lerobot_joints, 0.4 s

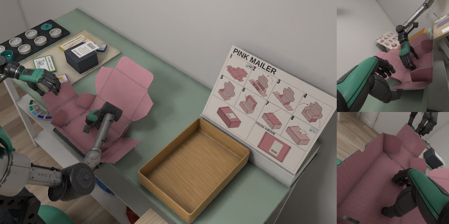R joints 35 19 -47 71 69 -65 -64, 456 -26 817, 1 1 -100, 3 100 1, 75, tips 15 2 124, 21 91 125, 4 92 125, -12 92 122, -27 93 108. L joints -7 46 -8 101 112 -47 -80, 414 196 918, 27 -47 -84, -42 73 -54, 46, tips 15 -15 125, 21 -77 125, 4 -77 125, -12 -78 122, -28 -79 109. Torso joints 368. Base. Camera -13 -837 1947, 49 44 -75, 67 -74 0
{"right_j1.pos": 34.5, "right_j2.pos": 19.0, "right_j3.pos": -47.1, "right_j4.pos": 70.7, "right_j5.pos": 69.3, "right_j6.pos": -64.6, "right_j7.pos": -64.4, "right_grip.pos": 78, "right_thumb_x.pos": 15.3, "right_thumb_y.pos": 2.0, "right_thumb_z.pos": 124.3, "right_index_x.pos": 21.0, "right_index_y.pos": 91.3, "right_index_z.pos": 125.2, "right_middle_x.pos": 3.7, "right_middle_y.pos": 92.1, "right_middle_z.pos": 124.9, "right_ring_x.pos": -12.4, "right_ring_y.pos": 92.0, "right_ring_z.pos": 122.0, "right_little_x.pos": -27.4, "right_little_y.pos": 93.0, "right_little_z.pos": 107.8, "left_j1.pos": -7.3, "left_j2.pos": 45.9, "left_j3.pos": -8.3, "left_j4.pos": 100.9, "left_j5.pos": 111.6, "left_j6.pos": -47.0, "left_j7.pos": -79.6, "left_grip.pos": 48, "left_thumb_x.pos": 14.9, "left_thumb_y.pos": -15.4, "left_thumb_z.pos": 124.6, "left_index_x.pos": 20.8, "left_index_y.pos": -77.1, "left_index_z.pos": 125.4, "left_middle_x.pos": 4.1, "left_middle_y.pos": -76.7, "left_middle_z.pos": 125.2, "left_ring_x.pos": -12.4, "left_ring_y.pos": -77.8, "left_ring_z.pos": 121.7, "left_little_x.pos": -27.7, "left_little_y.pos": -79.4, "left_little_z.pos": 109.2, "t1.pos": 368.4, "forward.pos": 0.0, "left.pos": 0.0, "turn_left.pos": 0.0}

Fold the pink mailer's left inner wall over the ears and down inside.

{"right_j1.pos": 34.6, "right_j2.pos": 18.0, "right_j3.pos": -47.6, "right_j4.pos": 67.8, "right_j5.pos": 69.0, "right_j6.pos": -64.0, "right_j7.pos": -65.5, "right_grip.pos": 83, "right_thumb_x.pos": 14.2, "right_thumb_y.pos": 2.6, "right_thumb_z.pos": 124.4, "right_index_x.pos": 21.0, "right_index_y.pos": 91.1, "right_index_z.pos": 125.2, "right_middle_x.pos": 1.3, "right_middle_y.pos": 103.5, "right_middle_z.pos": 126.2, "right_ring_x.pos": -12.3, "right_ring_y.pos": 92.1, "right_ring_z.pos": 122.0, "right_little_x.pos": -27.3, "right_little_y.pos": 93.1, "right_little_z.pos": 108.1, "left_j1.pos": -0.2, "left_j2.pos": 49.0, "left_j3.pos": -20.6, "left_j4.pos": 114.8, "left_j5.pos": 91.6, "left_j6.pos": -33.6, "left_j7.pos": -52.0, "left_grip.pos": 46, "left_thumb_x.pos": 14.4, "left_thumb_y.pos": -18.6, "left_thumb_z.pos": 123.6, "left_index_x.pos": 20.8, "left_index_y.pos": -77.3, "left_index_z.pos": 125.4, "left_middle_x.pos": 3.9, "left_middle_y.pos": -76.4, "left_middle_z.pos": 125.2, "left_ring_x.pos": -12.4, "left_ring_y.pos": -77.6, "left_ring_z.pos": 121.6, "left_little_x.pos": -27.7, "left_little_y.pos": -79.4, "left_little_z.pos": 109.2, "t1.pos": 367.7, "forward.pos": -0.2, "left.pos": -0.1, "turn_left.pos": 0.0}
